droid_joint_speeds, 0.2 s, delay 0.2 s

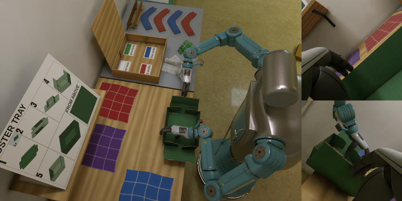R joints 80 59 -83 98 -49 54 105, 463 -172 108, -1 31 -95, -3 95 31, 69, tips 15 5 125, 21 89 125, 4 89 125. L joints 37 29 -65 122 -25 -87 72, 496 111 48, 45 5 -89, -89 -9 -45, 84, tips 15 2 124, 21 -96 126, 4 -96 125. Torso joints 251. Base. Camera 467 628 1256, 13 -50 -85, -97 -25 0

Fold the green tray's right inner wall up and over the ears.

[0.00, -0.02, 0.00, -0.02, 0.00, 0.01, 0.00, 0.28, 0.000, 0.000, 0.000, 0.000, 0.000, 0.000, 0.000, 0.000, 0.000, -0.03, 0.00, -0.01, -0.08, -0.03, 0.07, 0.04, 0.13, 0.000, 0.000, 0.000, 0.000, 0.000, 0.000, 0.000, 0.000, 0.000, -0.001, 0.000, 0.000, 0.00]
